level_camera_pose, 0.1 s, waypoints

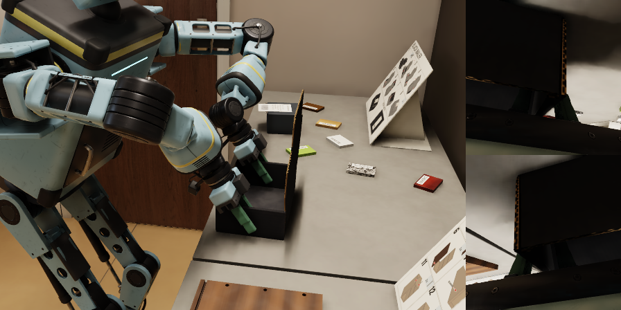R 51 633 980, 56 82 -12, 22 0 98, 31. L 105 634 1219, 56 82 -12, 22 -1 97, 31. Base. Camera 669, 1 43 90, 100 -1 0
R513658495556582488522500598031 L526659555556582488522499597031 B500500500

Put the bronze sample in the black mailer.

R513655495 L526656555556582488522500597031
